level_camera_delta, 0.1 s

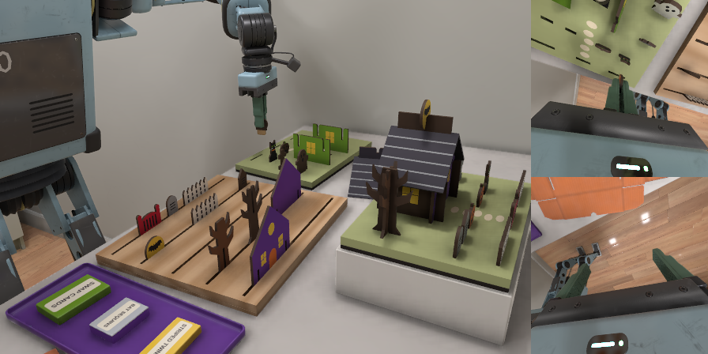R -647 178 352, 0 100 0, -67 0 -74, 110. L -28 322 1079, 0 100 0, -42 0 -91, 4. Base. Camera 1235, -2 40 92, 100 5 0

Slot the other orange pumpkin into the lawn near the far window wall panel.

R500500500 L522499521500461499496 B500500500
